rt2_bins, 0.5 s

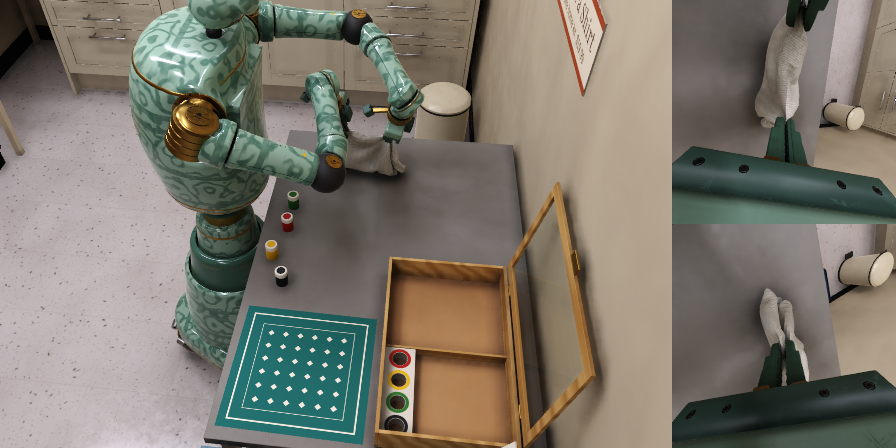R 347 148 154, 24 30 -92, 17 92 34, 7. L 477 136 156, -17 38 -91, 16 92 35, 2. Base. Camera 498 -1273 1261, -9 69 -72, 99 11 -1

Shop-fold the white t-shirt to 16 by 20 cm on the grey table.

0 128 102 102 122 127 128 237 127 102 102 122 128 127 252 128 128 128
